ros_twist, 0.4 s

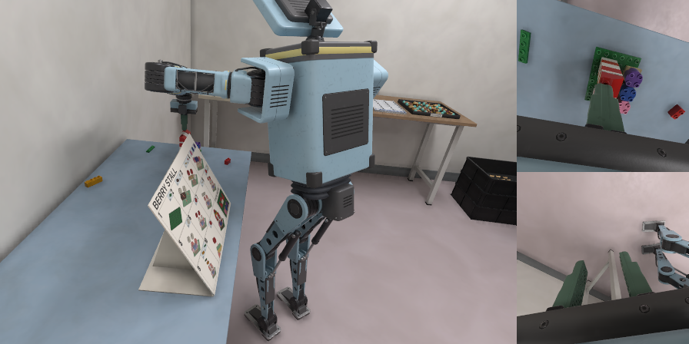R 426 -314 184, 1 0 -100, -99 -11 -1, 44. L 502 285 128, 0 0 -100, -60 -80 0, 0. Base. Camera -782 910 681, 67 -57 -47, -61 -79 9

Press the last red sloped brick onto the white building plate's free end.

right_twist: {linear: {x: 0.000, y: 0.000, z: 0.000}, angular: {x: 0.00, y: 0.00, z: 0.00}}
right_gripper: {position: 0.044}
left_twist: {linear: {x: 0.001, y: 0.002, z: -0.025}, angular: {x: 0.00, y: 0.00, z: 0.00}}
left_gripper: {position: 0.000}
cmd_vel: {linear: {x: 0.000, y: 0.000}, angular: {z: 0.000}}
